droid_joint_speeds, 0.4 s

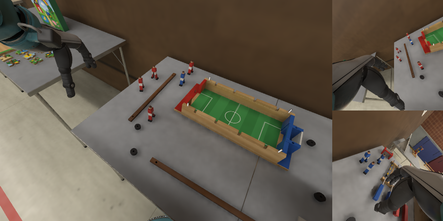R joints 98 70 -106 75 64 -95 125, 439 -619 126, 0 1 -100, -47 -88 -1, 70, tips 15 4 124, 21 89 126, 4 89 125. L joints 86 59 -49 131 70 -102 61, 448 244 319, -3 0 -100, -100 0 3, 96, tips 15 12 123, 21 -106 124, 4 -106 125. Torso joints 269. Base. Camera 159 6 558, 63 5 -77, 8 -100 0

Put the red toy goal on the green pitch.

[-0.12, 0.06, 0.08, -0.72, -0.05, 0.44, -0.73, 0.27, 0.000, 0.000, 0.000, 0.000, 0.000, 0.000, 0.000, 0.000, 0.000, 0.00, 0.00, 0.00, 0.00, 0.00, 0.00, 0.00, 0.00, 0.000, 0.000, 0.000, 0.000, 0.000, 0.000, 0.000, 0.000, 0.000, -0.001, 0.000, 0.000, 0.000]
